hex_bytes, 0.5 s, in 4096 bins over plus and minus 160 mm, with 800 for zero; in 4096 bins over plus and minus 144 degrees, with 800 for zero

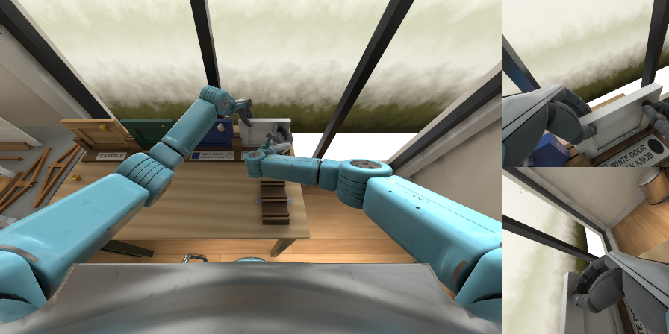R 115 469 496, 0 0 100, 87 50 0, 19, tips 16 29 124, 24 63 125, 6 64 125. L -6 461 532, 42 91 0, 0 0 -100, 13, tips 16 -33 124, 24 -60 125, 6 -61 125. Base. Head 0 56. Camera 632, 0 83 56, 100 0 0

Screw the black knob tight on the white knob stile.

80B7FE803801800A93F4E8008197F58008008008077F1803800800800800800800FF7800800800800800800800800800800800800800800
